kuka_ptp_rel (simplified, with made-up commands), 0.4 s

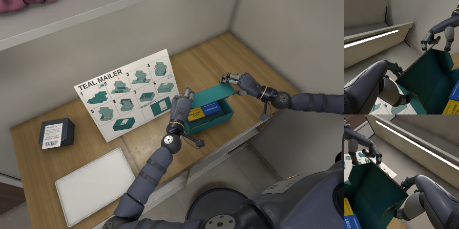R joints 43 60 -69 119 -50 -21 105, 551 -116 188, 68 42 -59, 42 43 80, 55, tips 15 12 125, 24 82 125, 6 82 125, -10 40 66, -22 39 60. L joints 31 49 -53 119 -22 -19 68, 550 76 190, 68 -43 -59, -41 44 -80, 55, tips 15 -11 124, 24 -81 125, 6 -82 125, -10 -40 66, -21 -39 59. Torso joints 759. Base. Camera 145 311 870, 47 -19 -86, -39 -92 -1

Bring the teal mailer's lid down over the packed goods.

R: PTP_REL {A1 -11.00, A2 1.85, A3 2.69, A4 3.77, A5 -19.50, A6 -4.43, A7 9.72}
R: GRIP(54.4)
L: PTP_REL {A1 -16.62, A2 -2.83, A3 9.93, A4 4.10, A5 -13.26, A6 3.72, A7 0.56}
L: GRIP(54.0)
L: SET_thumb({thumb_x -1.1, thumb_y 0.1, thumb_z -0.3})
